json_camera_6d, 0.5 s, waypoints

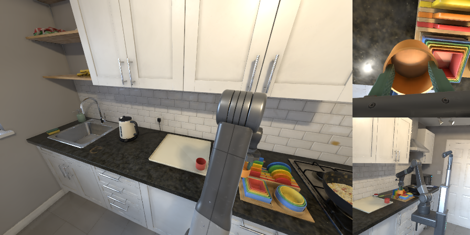R 384 283 678, 0 91 41, 99 7 -15, 55. Base. Camera 691, 0 -92 -40
{"arm": {"position": [0.384, 0.283, 0.678], "rotation": [0.160, -0.408, 0.899, 0.987, 0.065, -0.146], "gripper": 0.055}, "base": [0.000, 0.000, 0.000]}

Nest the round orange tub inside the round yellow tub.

{"arm": {"position": [0.525, 0.317, 0.623], "rotation": [0.267, -0.396, 0.878, 0.964, 0.106, -0.245], "gripper": 0.056}, "base": [0.000, 0.000, 0.000]}
